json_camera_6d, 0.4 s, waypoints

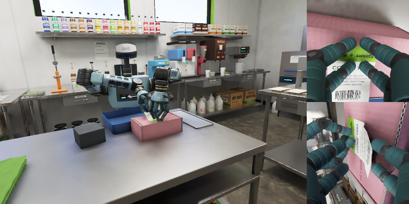R -21 39 990, 39 66 -64, -19 74 65, 31, tips 19 -22 131, 19 25 132, -19 27 130, -19 -21 131. L 23 78 909, -10 98 14, -80 0 -60, 3, tips 19 10 131, 19 -10 131, -19 -11 131, -19 10 131. Base. Camera 390, -5 -97 -24
{"right": {"position": [-0.021, 0.039, 0.990], "rotation": [-0.900, 0.135, -0.415, -0.189, 0.737, 0.649], "gripper": 0.031, "thumb": [0.019, -0.022, 0.131], "index": [0.019, 0.025, 0.132], "middle": [-0.019, 0.027, 0.130], "ring": [-0.019, -0.021, 0.131]}, "left": {"position": [0.023, 0.078, 0.909], "rotation": [0.587, 0.175, -0.791, -0.803, 0.001, -0.596], "gripper": 0.003, "thumb": [0.019, 0.010, 0.131], "index": [0.019, -0.010, 0.131], "middle": [-0.019, -0.011, 0.131], "ring": [-0.019, 0.010, 0.131]}, "base": [0.000, 0.000, 0.000]}

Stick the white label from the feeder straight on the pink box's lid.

{"right": {"position": [-0.051, 0.082, 1.034], "rotation": [-0.894, 0.140, -0.427, -0.283, 0.562, 0.777], "gripper": 0.028, "thumb": [0.019, -0.022, 0.131], "index": [0.019, 0.022, 0.131], "middle": [-0.019, 0.022, 0.131], "ring": [-0.019, -0.022, 0.131]}, "left": {"position": [0.021, 0.080, 0.914], "rotation": [0.586, 0.172, -0.791, -0.804, 0.001, -0.595], "gripper": 0.005, "thumb": [0.019, 0.010, 0.131], "index": [0.019, -0.011, 0.132], "middle": [-0.019, -0.017, 0.134], "ring": [-0.019, 0.011, 0.131]}, "base": [0.000, 0.000, 0.000]}
